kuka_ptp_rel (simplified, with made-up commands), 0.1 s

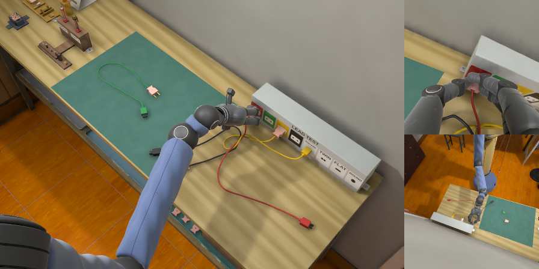R joints 11 7 19 90 29 -50 65, 816 -673 64, 55 -56 -62, -51 -81 28, 3, tips 0 -12 176, 15 0 170, -15 26 178. Torso joints 895. Base. Camera -94 -513 1261, 56 0 -83, 0 -100 0

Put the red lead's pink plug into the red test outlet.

GRIP(18.8)
SET_middle({middle_x 0.0, middle_y 1.0, middle_z 0.1})
SET_base({forward -0.3, left 0.2, turn_left 0.00})
